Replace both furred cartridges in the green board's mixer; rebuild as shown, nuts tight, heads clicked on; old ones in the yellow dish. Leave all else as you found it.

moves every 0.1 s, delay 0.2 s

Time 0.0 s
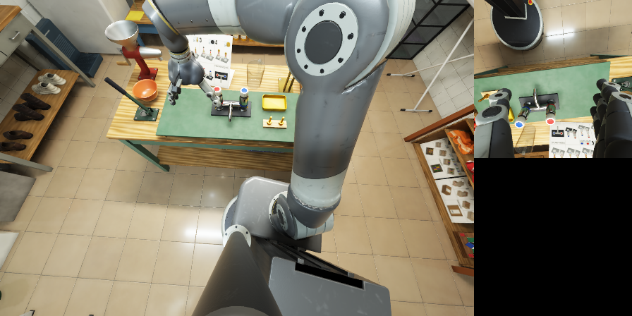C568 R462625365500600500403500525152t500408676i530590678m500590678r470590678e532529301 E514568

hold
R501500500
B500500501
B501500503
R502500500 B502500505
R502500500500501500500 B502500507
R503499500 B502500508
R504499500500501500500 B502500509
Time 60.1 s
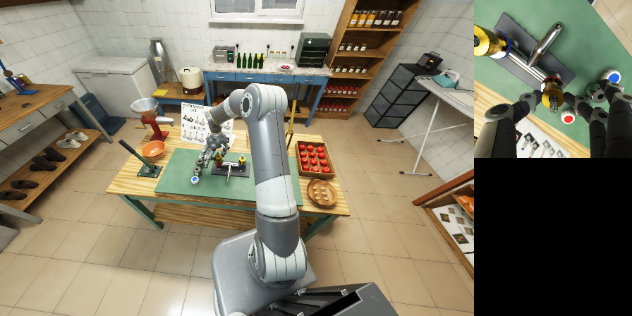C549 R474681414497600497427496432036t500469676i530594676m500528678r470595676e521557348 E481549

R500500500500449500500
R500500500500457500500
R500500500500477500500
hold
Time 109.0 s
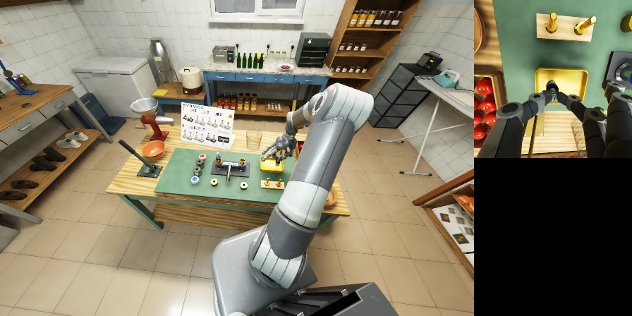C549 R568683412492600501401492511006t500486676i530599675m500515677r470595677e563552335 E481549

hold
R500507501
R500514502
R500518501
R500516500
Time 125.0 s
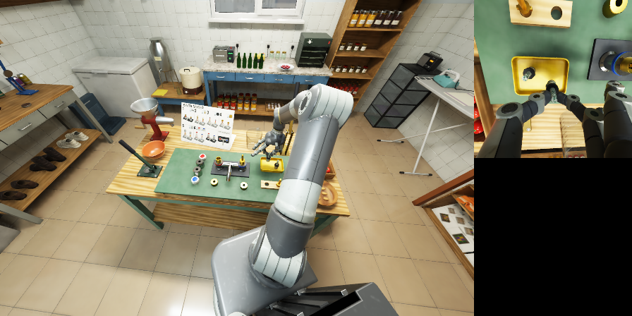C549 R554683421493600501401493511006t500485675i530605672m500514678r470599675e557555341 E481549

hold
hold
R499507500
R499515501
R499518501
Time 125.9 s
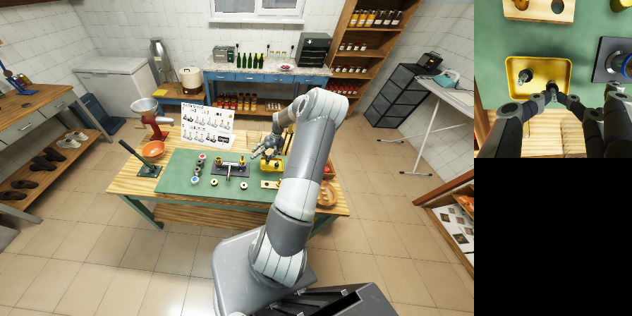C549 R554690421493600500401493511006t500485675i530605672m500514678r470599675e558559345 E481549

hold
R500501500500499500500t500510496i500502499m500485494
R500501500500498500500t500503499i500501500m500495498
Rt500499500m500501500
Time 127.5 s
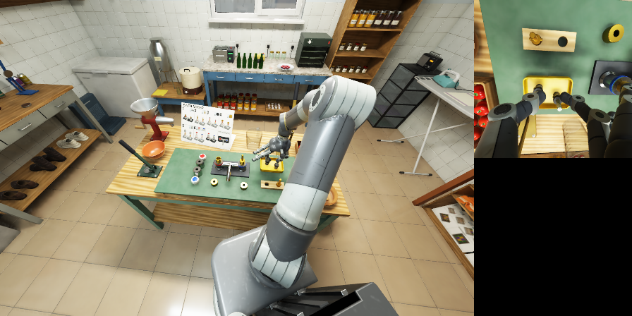C549 R559679401492600502401492510026t500474676i530623659m500524678r470615665e558543327 E481549

R512503453i500501499r500506495
R509508464
R506511477r500505496
R504510490r500505496
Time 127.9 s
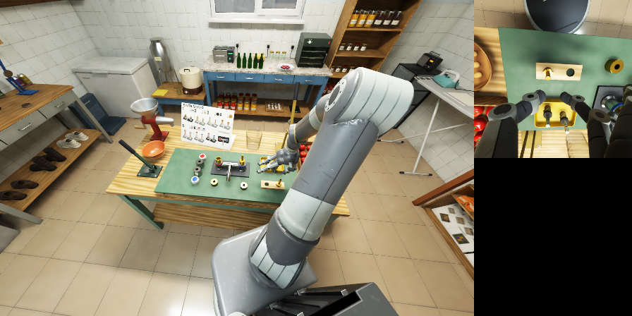C549 R565681380492600502401492509026t500474676i530624657m500524678r470617663e559537316 E481549

R501507497r500505496
R500504499r500505495
R500502500
Rr500504496
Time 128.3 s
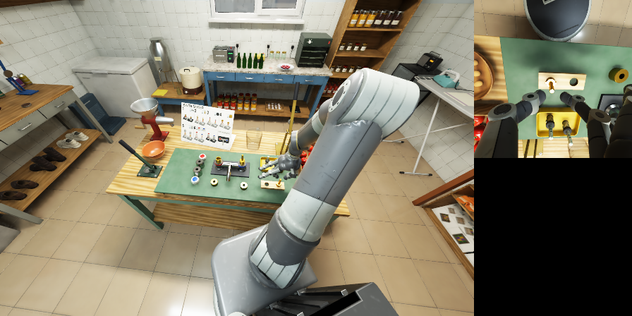C549 R565684378492600501401492509026t500474676i530625657m500524678r470622660e560538316 E481549

hold
hold
R500507500
R500514500r500505496
R500517501
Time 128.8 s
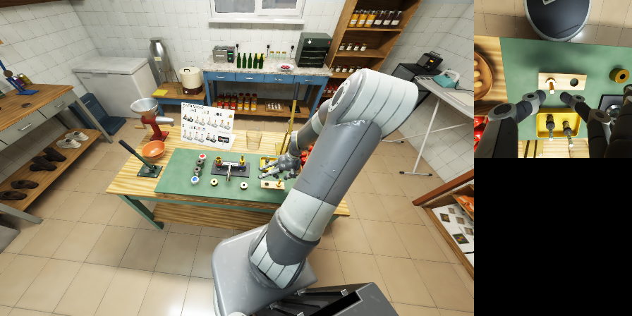C549 R565684378492600501401492509026t500474676i530625657m500524678r470622660e561538317 E481549

R500516500r500503497
R500511499
R500505500
R500502500
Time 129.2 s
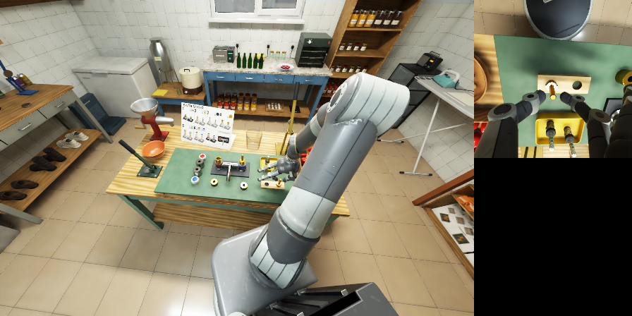C549 R565691378492600501401492510026t500474676i530625657m500524678r470625657e563542321 E481549

hold
hold
hold
Rt500505500m500495500
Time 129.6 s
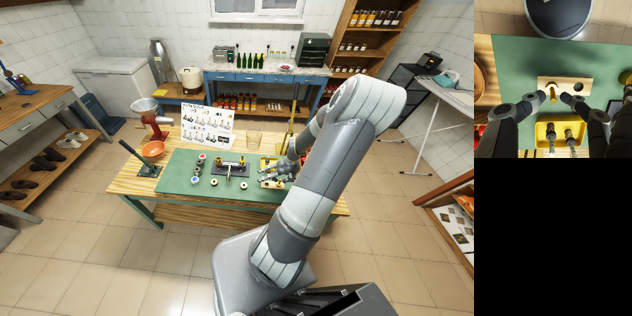C549 R565692378492600501401492509026t500474676i530625657m500524678r470625656e563542322 E481549

hold
Rt500505500m500495500
Rt500505500m500495500
Rt500505500m500495500
Rt500505500m500495500
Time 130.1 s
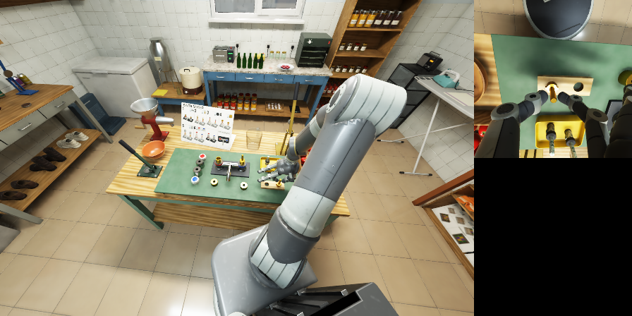C549 R565692378492600501401492509015t500479676i530625657m500518678r470625656e563542322 E481549

Rt500505500m500495500
Rt500501500m500499500
Rt500504498i500498502m500492496r500497503
Rt500509496i500493506m500484493r500493506
Rt500513494i500493506m500479490
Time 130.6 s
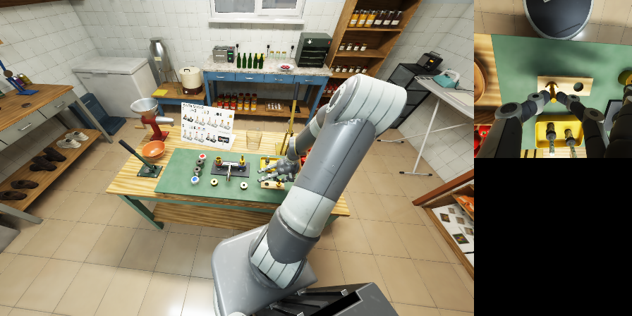C549 R565692378492600501401492509009t500483676i530624657m500515679r470625657e563542322 E481549

Ri500492506m500481491r500492506
R500498500t500513495i500492506m500481492r500492506
R500494500i500492506r500492506
R500489500i500492505r500492505
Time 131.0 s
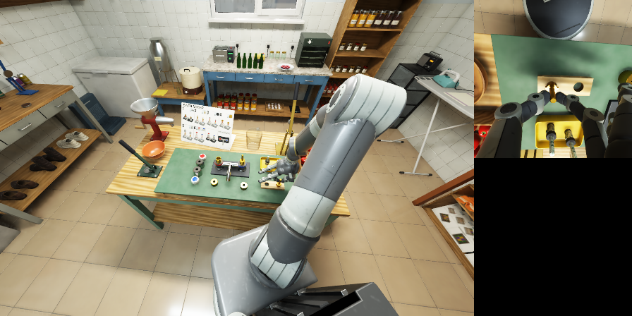C549 R565692378492600501401492509006t500484675i530616664m500513677r470617663e563542322 E481549

R500484500i500492505r500492505
R496476501i500492505m500480491r500492505
R490467504i500492505r500492505
R480463508i500492504r500492505
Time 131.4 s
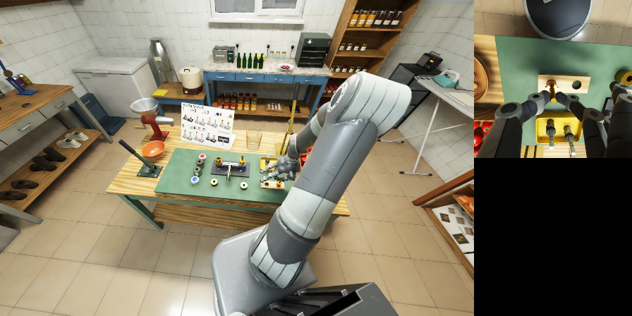C549 R565686378492600501401492510006t500484675i530607670m500514678r470607670e560538317 E481549

R470465512
R462470515
R458475517i500496502r500499500
R456478517
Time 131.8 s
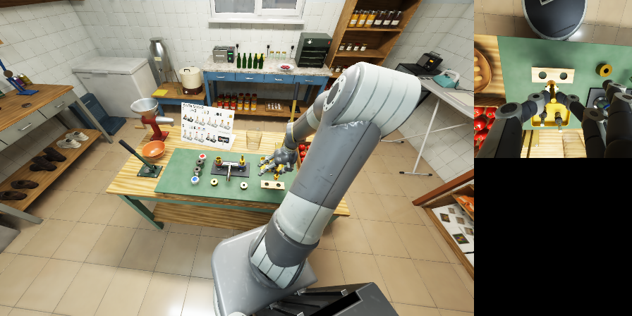C549 R555671382493600501401492509006t500484675i530598675m500514678r470599675e551532311 E481549

R455480518
R455483518r500498501
R454484518
R453485518
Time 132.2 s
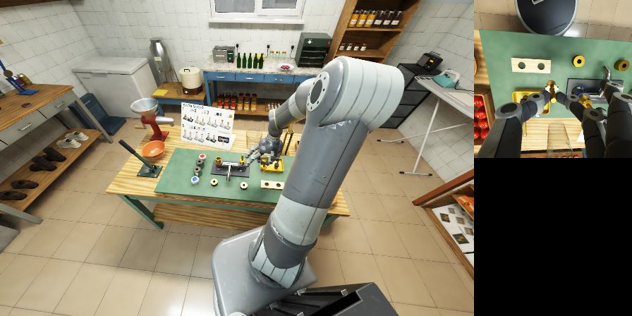C549 R535662390493600501401493510006t500484675i530595676m500514678r470598675e544531313 E481549

R453486518500501500500
R453488519
R453489519
R453491519
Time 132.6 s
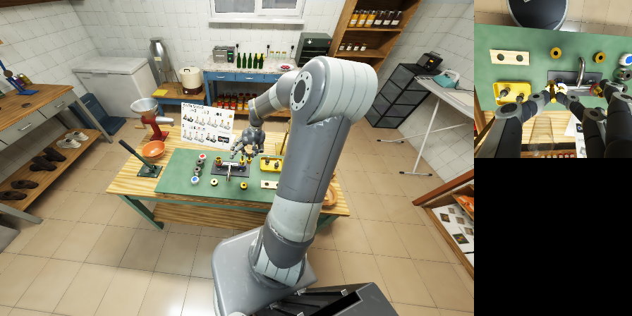C549 R514655398493600501401493511006t500484675i530595677m500514678r470596676e538533318 E481549

R452493519e489511520
R452497519
R452502519
R456511517
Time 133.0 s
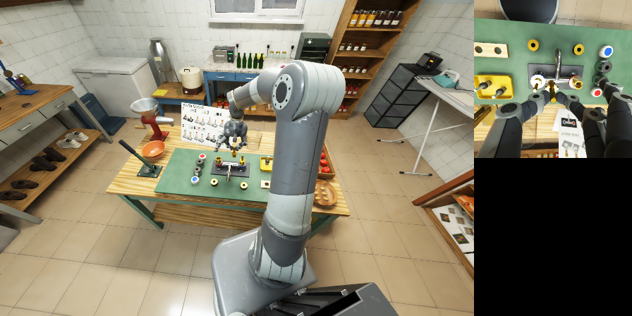C549 R493652407493600500401493511006t500484675i530594677m500514678r470596676e532538327 E481549

R463521514
R475525510501500501500
R488523505
R497516501
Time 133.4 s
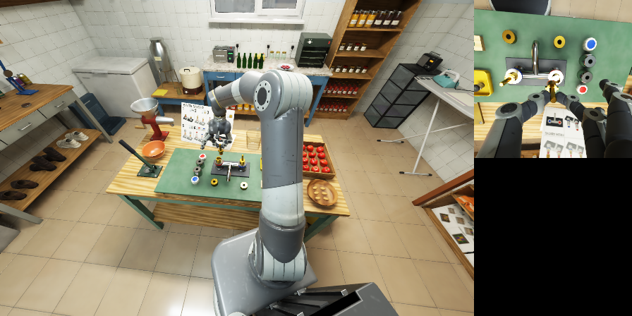C549 R475658414493600500401493511006t500484675i530594677m500514678r470596676e524546338 E481549

R501510499
R501505500
R501502500
hold
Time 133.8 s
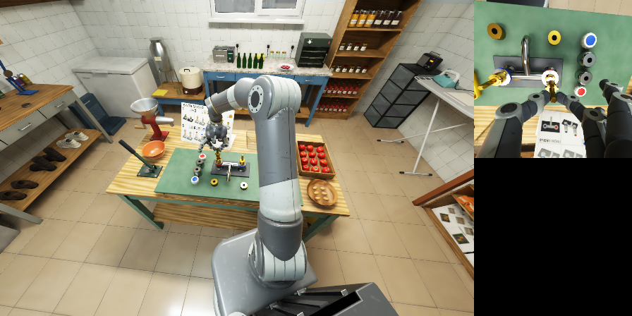C549 R474665415493600501401492511006t500484675i530594677m500514678r470596676e524548340 E481549

R500500500
hold
hold
hold
R501503499
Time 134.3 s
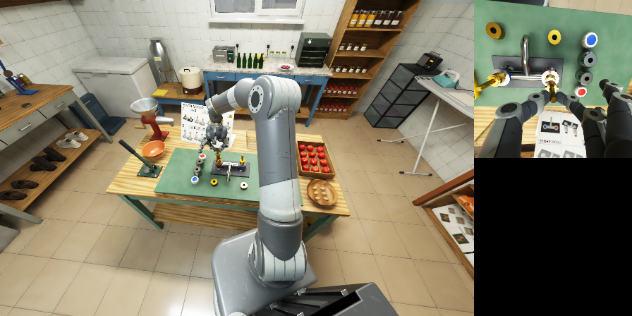C549 R474665415492600501401492511006t500484675i530594677m500514678r470596676e524548340 E481549

R501507498
R500511498
R500513499
R500515500
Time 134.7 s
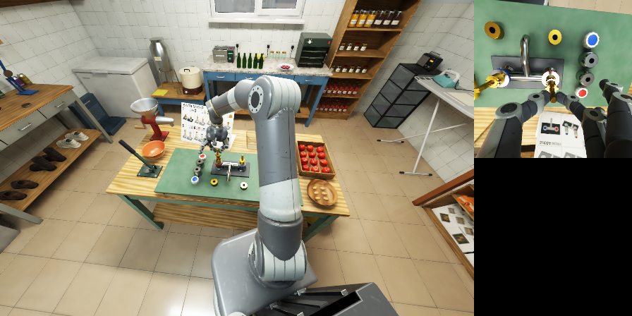C549 R474668414492600501401492511006t500484675i530594677m500514678r470596676e524549341 E481549

R500515500
R500511499
R500507499
hold
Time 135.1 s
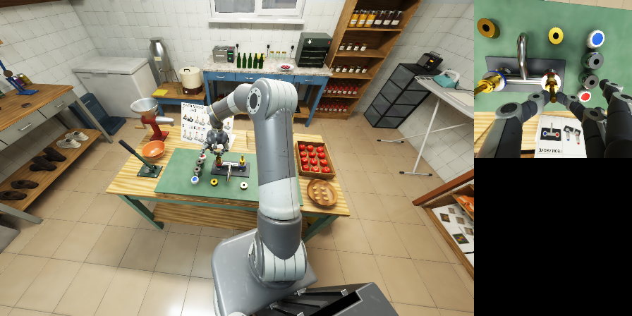C549 R474674414492600501401492511006t500484675i530594677m500514678r470596676e523551343 E481549

hold
R500501500500499500500t500509496m500485494r500499500
Rt500503499m500495498r500499500
R501500500500499500500t500499500m500501500r500501500
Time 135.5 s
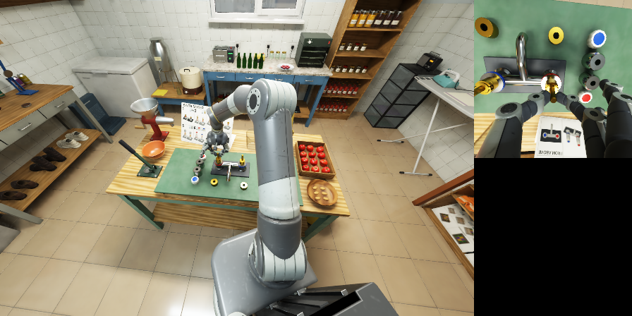C549 R474675414492600501401492510006t500484675i530594677m500514678r470596676e523552344 E481549

R500499500t500498500m500502500r500501500
R500495500500501500500t500497500m500503500
R500490500t500496500m500503500
R500486500500501500500t500487500i500515492m500512500r500514492
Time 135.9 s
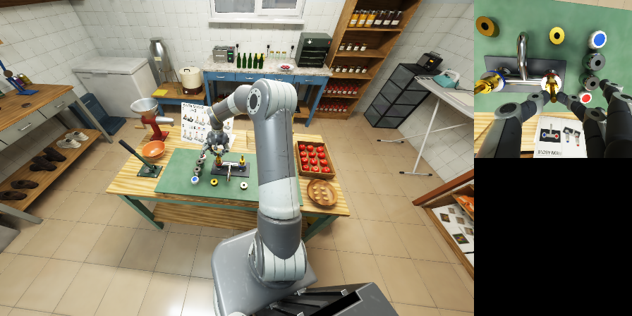C549 R474674414492600501401492510011t500482676i530594677m500516678r470596676e523551343 E481549

R502483500t500485500i500522487m500514500r500521487
R511481501500497500500i500523486r500520487
R522480502500493500500i500515489r500514490
R537484504500491500500i500510492r500510492
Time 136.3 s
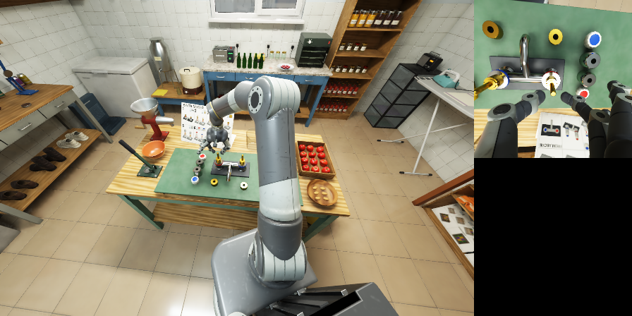C549 R476667414492600501401492509036t500469676i530614666m500529678r470614666e525548340 E481549

R547490504499489499500i500506495r500507494
R551496505499489499500i500504496
R551499505500489499500
R551501504500489499500r500501499
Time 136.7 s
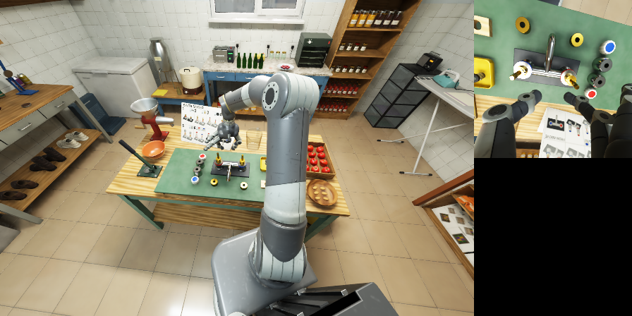C549 R494662416493600500401493493041t500466676i530624657m500531678r470623658e534545337 E481549

R551502504500489499500i500505496
R550504505499489500500i500505496
R550505505499489500500
R551507505500489499500
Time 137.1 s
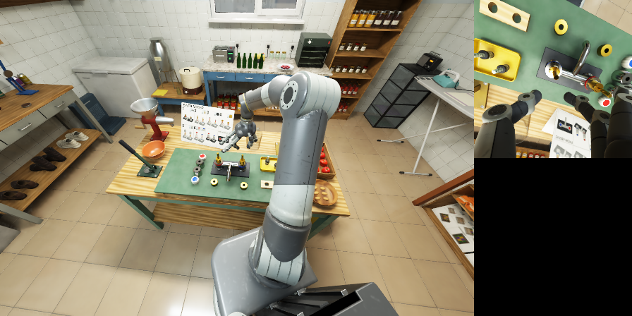C549 R517663418493600499403493476041t500466676i530622659m500531678r470624657e545546336 E481549

R550509504501489499500
R548513504500489499500
R547517505500489499500
R540524504500490499500e523516507
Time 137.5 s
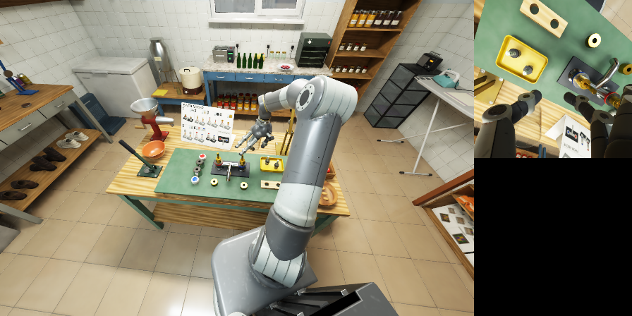C549 R539667420494600498409494459041t500466676i530625657m500531678r470624657e555549336 E481549

R532529503501491499500
R519527502501493499500
R508521500500495499500
R501514500
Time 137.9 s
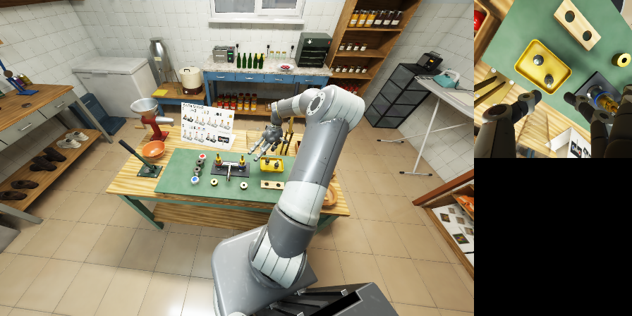C549 R553678421495600497416494446041t500466676i530625657m500531678r470624657e563556340 E481549

R500507500
R500503500501500500500
R500502500
hold
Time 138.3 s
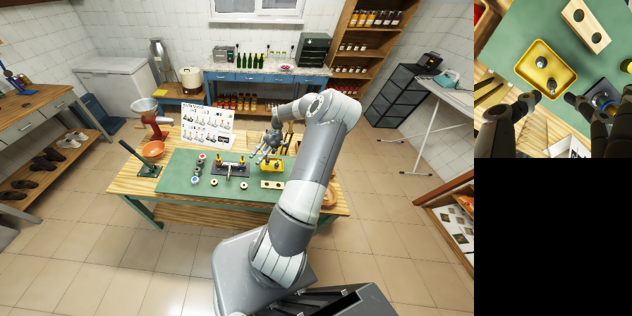C549 R554683421496600497417495445041t500466676i530625657m500531678r470624657e564558341 E481549

hold
hold
R499507500
R498516501
R498524502
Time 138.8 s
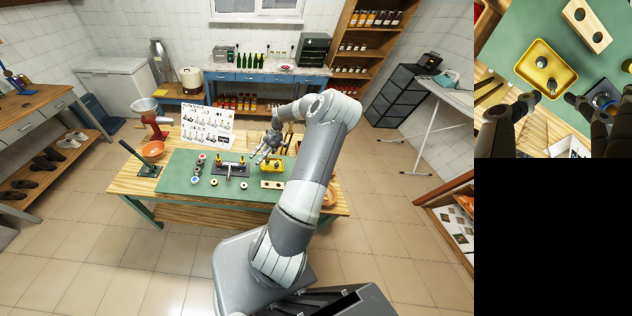C549 R554683421496600498417495445041t500466676i530625657m500531678r470624657e564559342 E481549

R499527501
R500525500
R500519500
R500511500
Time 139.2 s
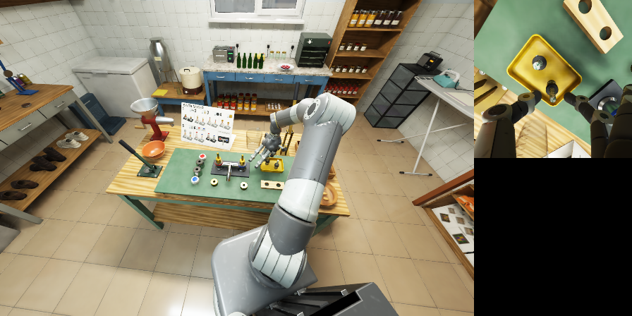C549 R553694421496600497417495445041t500466676i530625657m500531678r470624657e565565346 E481549

R500506499
hold
hold
hold
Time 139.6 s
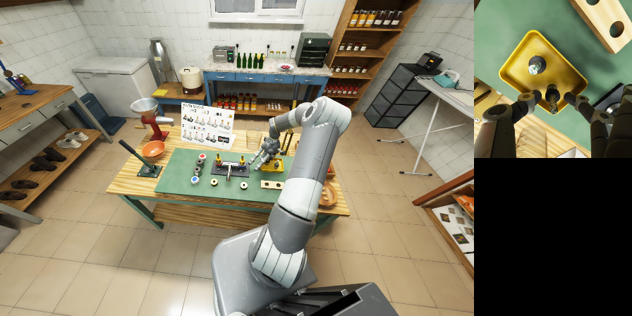C549 R553698421496600497417495445041t500466676i530625657m500531678r470624657e565567347 E481549

R501499499t500505500m500495500
hold
R501500499m500495500
Rt500504500m500495500
Rt500504500m500495500
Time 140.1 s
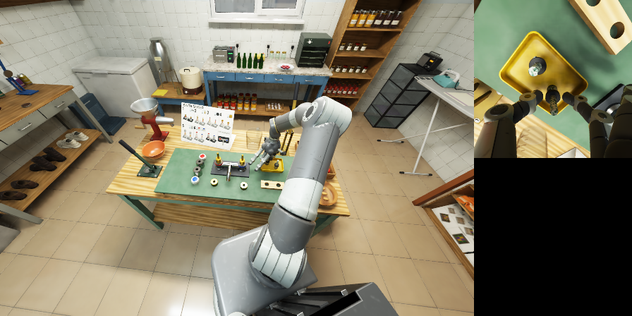C549 R554698421496600498417495445033t500470676i530625657m500527678r470624657e565566347 E481549

R500500500t500504500m500495500
Rt500504500m500495500
Rt500501500m500498499
Rt500504498i500498502m500492497r500497503
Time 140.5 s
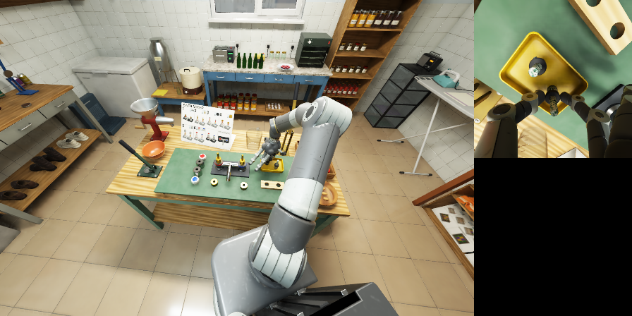C549 R554698421496600497417495445026t500474676i530625657m500523678r470624657e565566347 E481549

Rt500507497i500494505m500487495r500493506
Rt500509497i500492507m500486495
R500499500i500492506m500486495r500492506
R500495500i500492506r500492506
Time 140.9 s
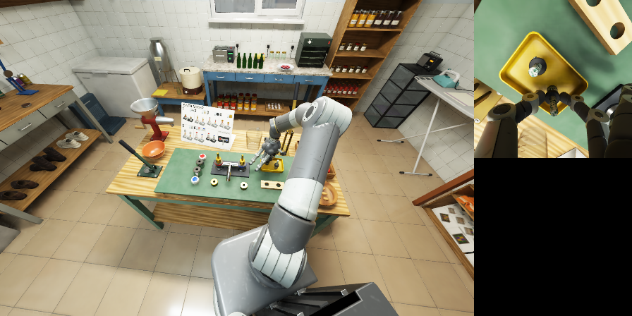C549 R554698421496600497417495445023t500474675i530620661m500521677r470619662e565566347 E481549

R500490500i500492506r500492506
R500484500i500492505r500492505
R500478500i500492505r500492505
R500472500i500494504r500492505
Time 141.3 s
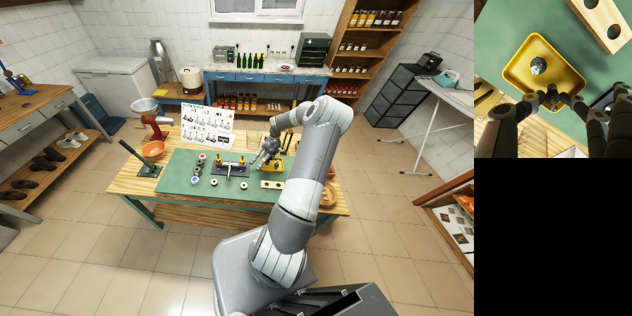C549 R554694421496600498417495445023t500474675i530611668m500521677r470610668e565564345 E481549

R498469499i500493504r500492505
R494464499499501500500
R487460499499503500500
R475463498500503500500i500497501
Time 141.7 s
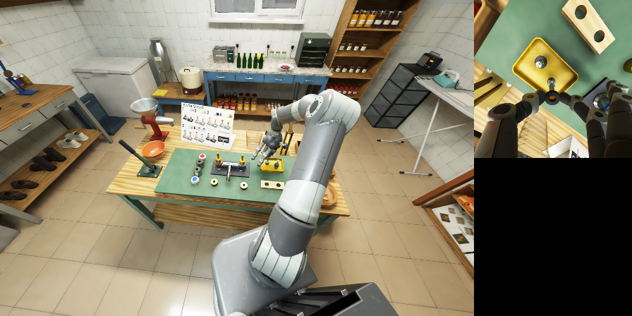C549 R553680421496600498417495445023t500474675i530602673m500521677r470601674e563557340 E481549

R464469497500503500500i500497501
R457477497499503500500
R454483496499503500500i500496502
R453489496499503500500
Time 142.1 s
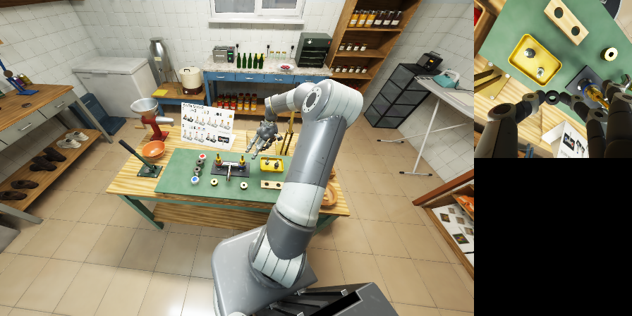C549 R538666420496600498414495449023t500474675i530598675m500521677r470600675e555549336 E481549

R452492495500504500500
R451495496500503501500
R450497496500503501500
R451498496500503500500
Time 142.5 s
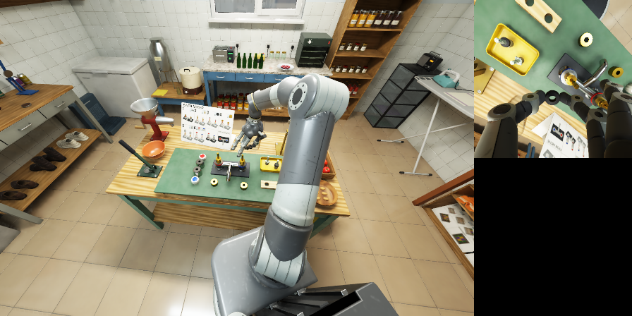C549 R514662418495600498411495454023t500474675i530595676m500521677r470600675e545546336 E481549

R451499496500503500500
R451500496500503501500
R451501496500503501500e481505507
R453502495500503500500e481507508
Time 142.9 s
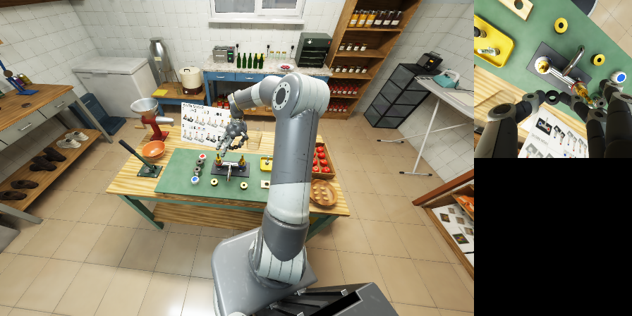C549 R493662416495600498409495459023t500474675i530595677m500521677r470600675e536547339 E481549

R455504496500503500500
R465508497
R478511498500501500500
R491508500
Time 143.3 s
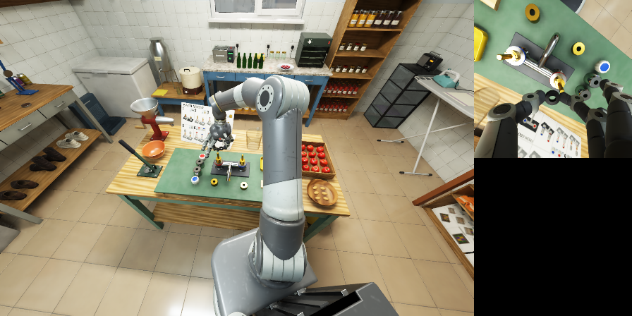C549 R476664415496600498408495462023t500474675i530595677m500521677r470600675e528550342 E481549

R498505500
R500504499501500501500
hold
hold
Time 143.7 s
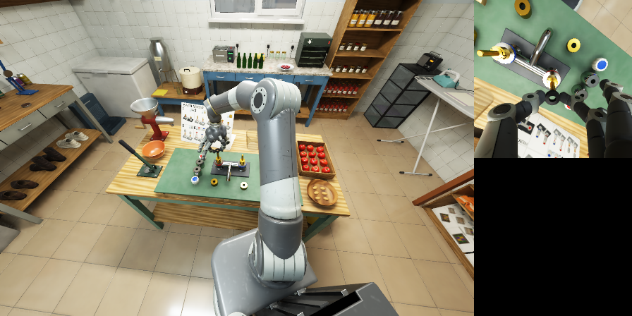C549 R473667414495600498407495463023t500474675i530595677m500521677r470600675e526552344 E481549

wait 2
R501500499
R501501497
R500504498
R500509499
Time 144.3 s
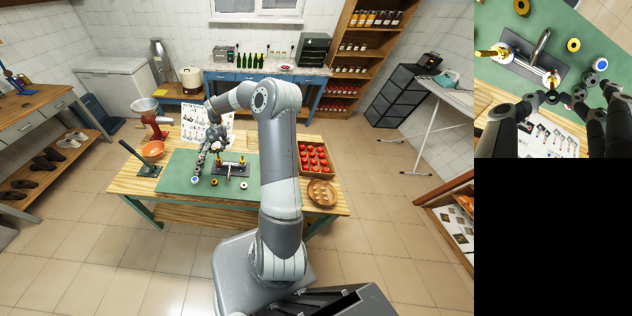C549 R474667414495600499407495463023t500474675i530595677m500521677r470600675e526551343 E481549

R500517500
R500523500
R500525500
R500523500
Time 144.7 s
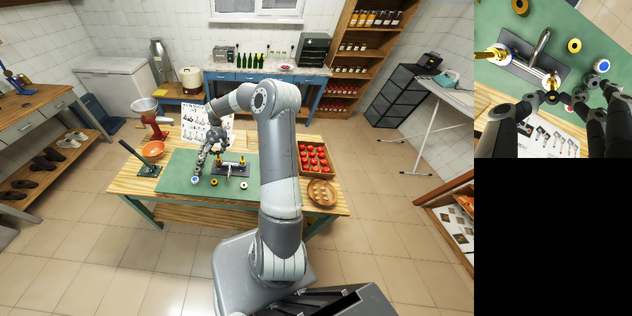C549 R474673414495600498407495463023t500474675i530595677m500521677r470600675e526554346 E481549

R500516500
R500510500500500500500
R500504500
hold
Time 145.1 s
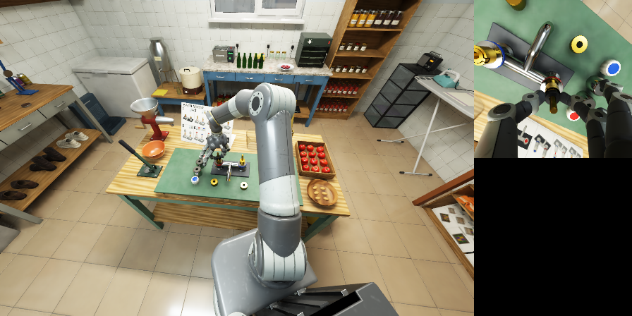C549 R474682414495600498407495463023t500474675i530595677m500521677r470600675e525557349 E481549

hold
R501501500500499500500t500507498m500490497
Rt500502499m500497499
R500500500500499500500t500499500m500501500
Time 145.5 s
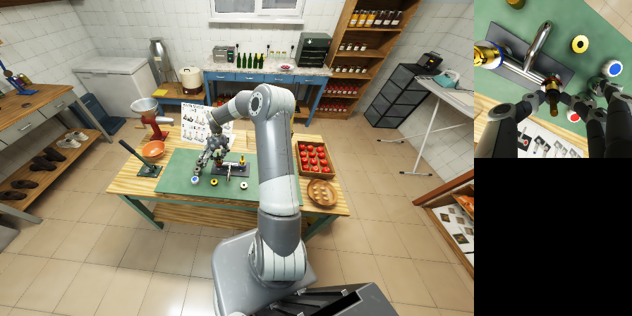C549 R474682414495600498408495462023t500474675i530595677m500521677r470600675e525557349 E481549

R500498500t500498500m500502500
R500489500500501500500t500496500m500503500
R500479500500502500500t500495500m500504500
R500470500t500492500i500515492m500508500r500512493
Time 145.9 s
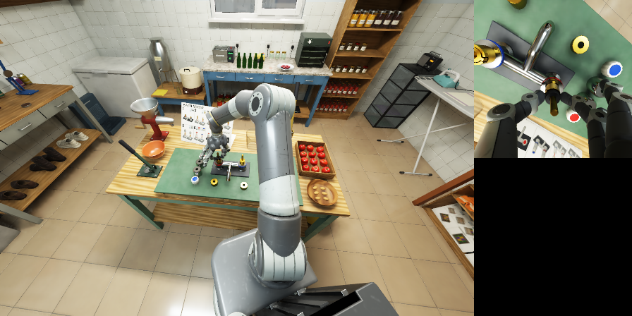C549 R474680413495600498408495462028t500472675i530595677m500524678r470600675e525556348 E481549

R502467500t500495500i500522487r500515491
R511470500500499500500i500522486r500514491
R523477499499498500500i500514490r500509493
R538485499499498500500i500510492r500506495
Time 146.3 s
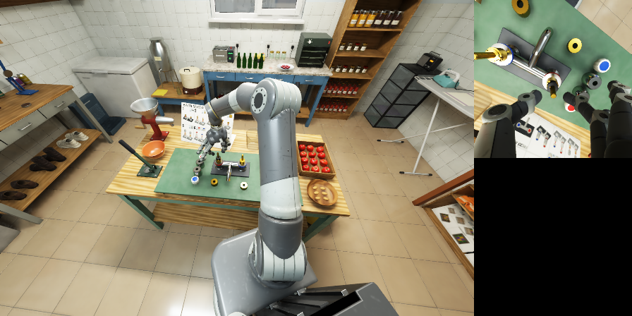C549 R476667414495600499408495462041t500466675i530614666m500531678r470613667e527550342 E481549

R548491500500497500500m500501500r500505496
R552495500500497500500i500504496r500506495
R552498500499497500500i500502498
R552500500499497499500r500505496
